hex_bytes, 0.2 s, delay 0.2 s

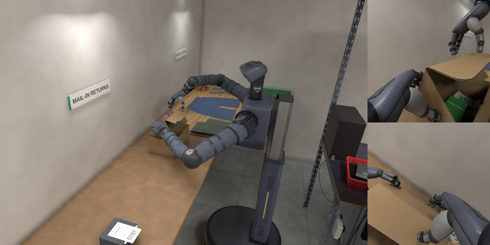R -30 661 1700, -1 100 -7, -96 1 28, 71, tips 15 5 125, 21 90 125, 4 91 125, -12 91 122, -27 92 108. L -113 763 1559, 9 71 70, 64 50 -58, 82, tips 14 0 126, 21 -97 125, 4 -96 126, -12 -93 121, -28 -93 107. Base. Camera 1742, 1 41 91, 100 -3 0

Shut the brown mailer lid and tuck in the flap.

8307F18058137DE81744F8008008008008008008007E88008008008008008008007FC7FC8028008008002357FD8107FD7FF7F27FA8007F37F1800800800800800800800800800
